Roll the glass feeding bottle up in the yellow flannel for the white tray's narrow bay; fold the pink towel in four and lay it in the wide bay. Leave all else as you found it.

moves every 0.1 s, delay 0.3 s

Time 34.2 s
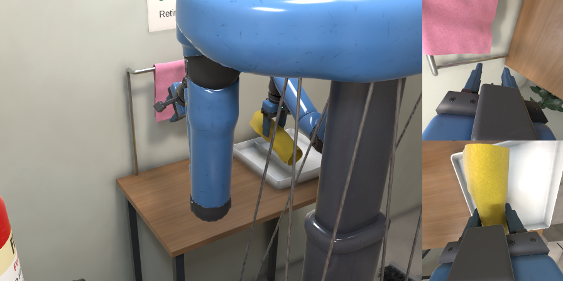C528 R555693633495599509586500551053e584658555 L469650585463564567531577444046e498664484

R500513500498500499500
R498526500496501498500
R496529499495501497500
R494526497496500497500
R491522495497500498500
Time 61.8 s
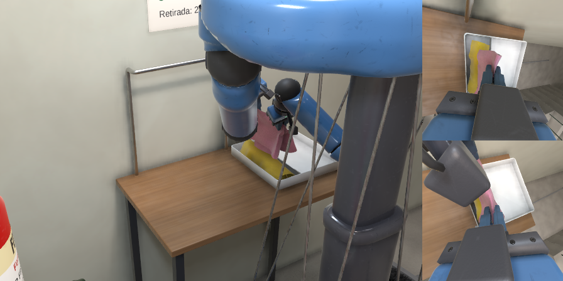C528 R560674610505578562591471530010e612665528 L542675641519591536585466540007e521640542

B500448500
B500450500
B500453500
B500459500
B500466500
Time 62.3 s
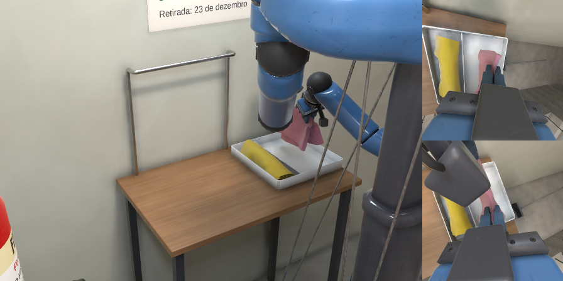C528 R586674624504578562591471530010e637665541 L568676655519591536585467540007e547639556

B500474500
B500483500
hold
hold
hold
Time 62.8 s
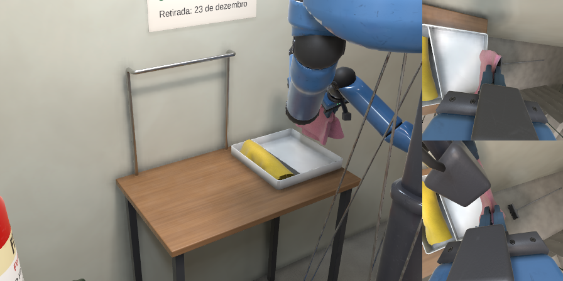C528 R605675635504578562591471530010e656665551 L588676665519591536586467540007e566639566

hold
L501500501
hold
hold
hold
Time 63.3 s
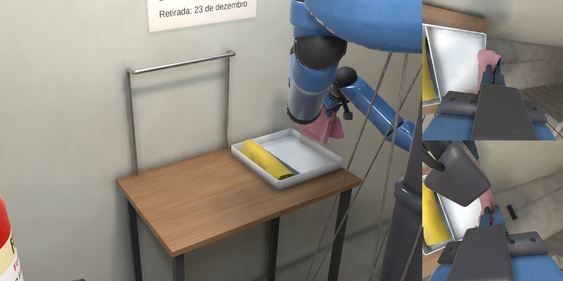C528 R605674635505578562591471530010e658665552 L588675665519591536585466540007e567639567

hold
R499499499
hold
R501500500500500500500
L501500500
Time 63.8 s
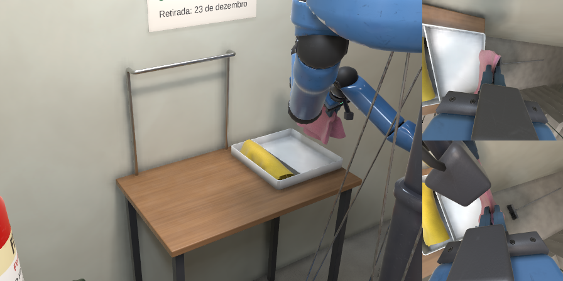C528 R606674635505578562591471530010e658665552 L589675665519591536585467540007e567639567

hold
hold
hold
hold
R499518501499500499500 L499518501499500499500
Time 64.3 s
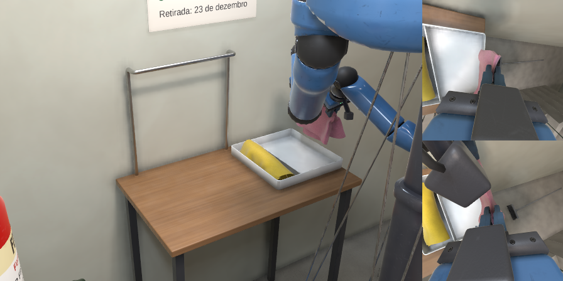C528 R606675635504578562591471530010e658665552 L589676665519591536585467540007e567639567

R499537501498500498500 L498537501497499498500
R498544502497500497500 L497544501497499498500
R496542501497499497500 L495542501497499498500
R492537497497499499500 L490537497497499499500
R486530492497498501500 L485529493497499501500
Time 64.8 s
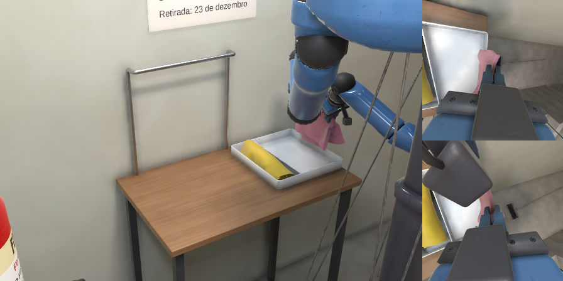C528 R606683635505579561590470531010e659664551 L588684665520592534585466541007e567639567

R479523487497497502500 L479522488497499503500
R474517484496497504500 L474517484497499504500
R473515484496497505500 L473515483496499505500
R474515484495496505500 L474515485495499506500
R475516485494495506500 L475516486494499507500
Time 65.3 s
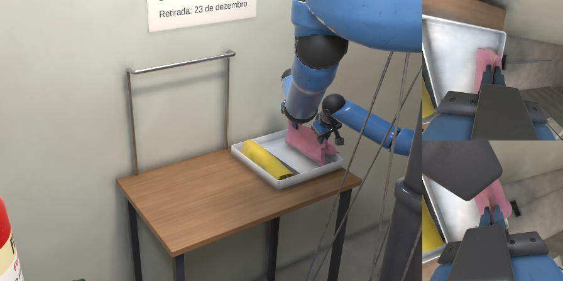C528 R599701633504583556589471535010e659664551 L582703663519594528584470545007e564640567

R477516486494495507500 L477516486494499507500
R479516487494496507500 L479515487494498507500
R481515488494496507500 L481515488494498508500
R484514490495495507500 L485515491495499508500
R488513493496495507518 L489514493496499508521
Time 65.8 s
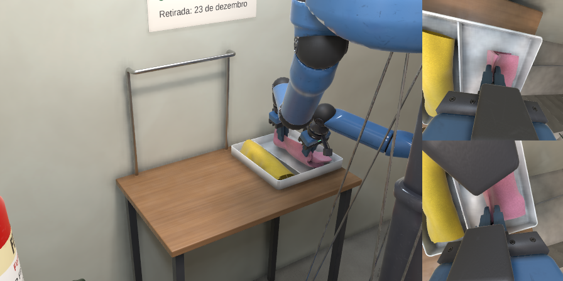C528 R585710625492587548589484543010e657665553 L567711654508598519586484548007e561643564

R494509496497497505500 L494508496497499505500
L498502499499500502500
hold
hold
hold
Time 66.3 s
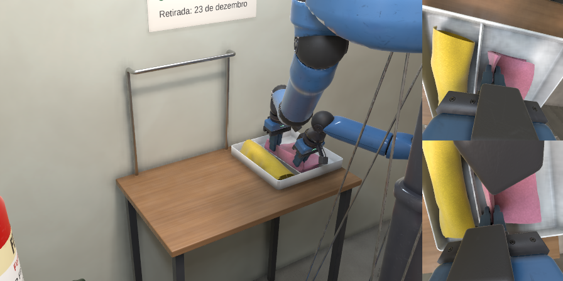C528 R577717620479589540586497550010e657665553 L560719650495599511586499551007e561641566

hold
hold
hold
hold
hold
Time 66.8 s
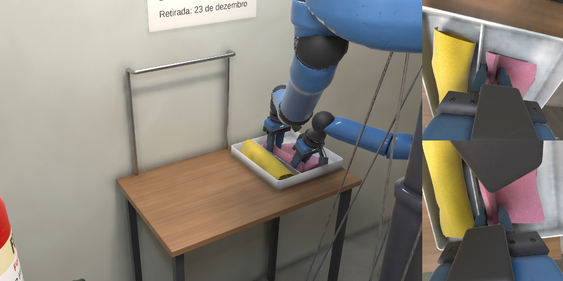C528 R577718620479589540586498551028e657665553 L560719650494599511586499551028e561641566

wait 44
L501500499
hold
hold
L500499500
R500498500 L500497500
R500486500 L500486500
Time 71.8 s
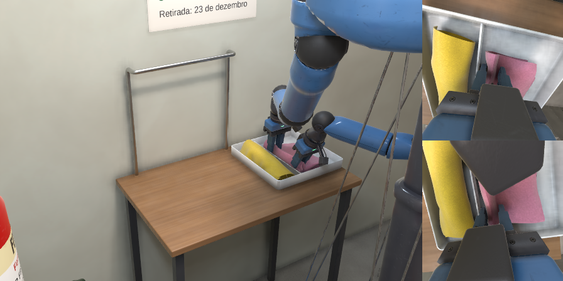C528 R578718620479589540586498551028e657665553 L560719650494599511586499551028e561641566

R500474499 L500474499
R503469499501500500500 L504469498
R509468499502500501512 L509468498501500501511
R518468498502500501500 L518468498502500502500
R526468497503500502522 L526468498503500502522
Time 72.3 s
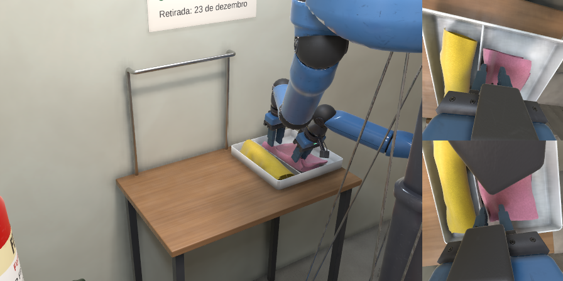C528 R578710620478589540586498551028e657665553 L560711650494599511586499551028e561642564

R531468498504500502500 L531468498504500502500
R532470498505500502500 L531471498504499502500
R520482498 L519482498
L506494499501500501500
R499500501
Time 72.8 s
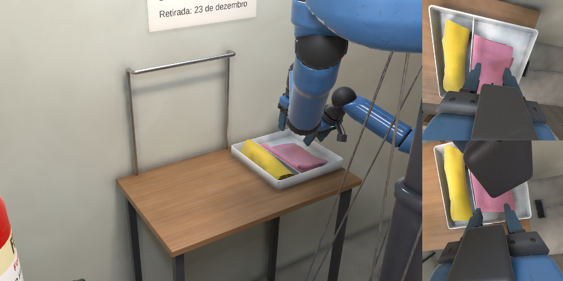C528 R590692619475586545586498551050e665664547 L573693649491598517586499551050e566645560

hold
hold
hold
hold
R501500500
